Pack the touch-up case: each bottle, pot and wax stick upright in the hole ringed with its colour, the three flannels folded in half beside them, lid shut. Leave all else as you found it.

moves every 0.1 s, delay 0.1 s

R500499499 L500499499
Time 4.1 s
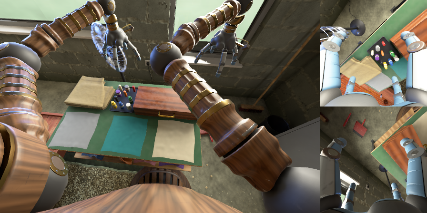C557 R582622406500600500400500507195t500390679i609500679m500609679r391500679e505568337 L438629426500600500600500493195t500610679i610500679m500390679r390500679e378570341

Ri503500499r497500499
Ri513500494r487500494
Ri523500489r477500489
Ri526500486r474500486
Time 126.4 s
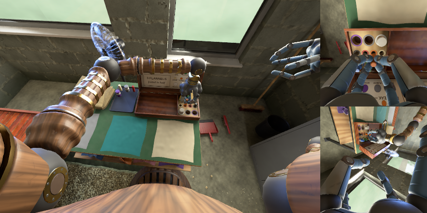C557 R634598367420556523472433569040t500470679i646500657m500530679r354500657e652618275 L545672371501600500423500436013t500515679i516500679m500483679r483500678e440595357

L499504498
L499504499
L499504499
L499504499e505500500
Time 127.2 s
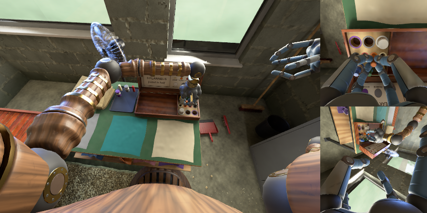C557 R634598367420556523472433569040t500470679i646500657m500530679r354500657e652618275 L545677370501600500423500436013t500515679i516500679m500483679r483500678e441596356

L499504499
L499504499
L499505499
L499505499
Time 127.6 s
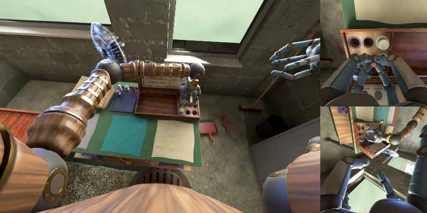C557 R634598367420556523472433569040t500470679i646500657m500530679r354500657e652618275 L545679371501600500423500436013t500515679i516500679m500483679r483500678e441598356

L499504499
L499504499
L499505499
L499505498
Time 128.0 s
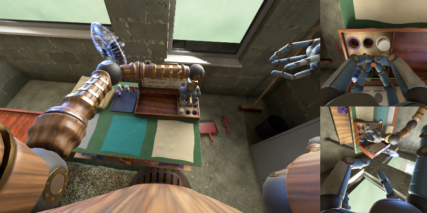C557 R634598367420556523472433569040t500470679i646500657m500530679r354500657e652618275 L545682371500600500423500436013t500515679i516500679m500483679r483500678e441599355

L499503498
L499501499
hold
hold
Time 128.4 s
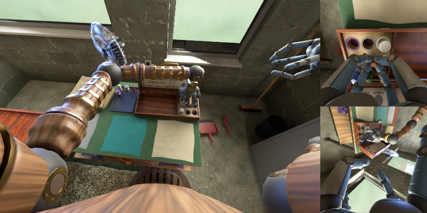C557 R634598367420556523472433569040t500470679i646500657m500530679r354500657e652618275 L545683371501600500423501436013t500516679i516500679m500482679r483500678e442600355

Lt500497498i496500498m500504498r504500498
Lt500501500i499500500m500501500r501500500
Li501500500m500499500r499500500
Lt500501500i502500500m500498500r498500500
Lt500502500i502500500m500498500r498500500
Lt500503500i503500500m500497500r497500500
Lt500504500i503500500m500497500r497500500
Li504500500
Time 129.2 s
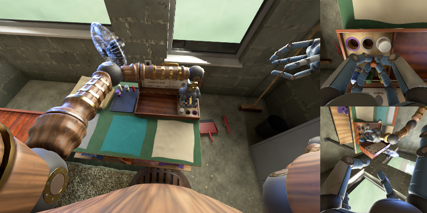C557 R634598367420556523472433569040t500470679i646500657m500530679r354500657e652618275 L545683371501600500423500436019t500518679i518500679m500480679r480500678e442600355

Lt500502500m500499500r499500500
hold
hold
hold
L498493499
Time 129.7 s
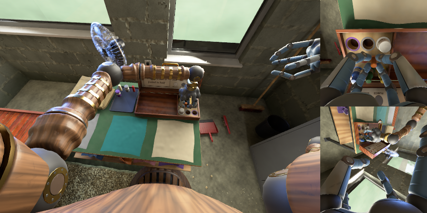C557 R634598367420556523472433569040t500470679i646500657m500530679r354500657e652618275 L545683371501600500423501436024t500521679i522500679m500478679r478500678e442600355

L498487499
L499483499
L497481499e502488504
L490479500
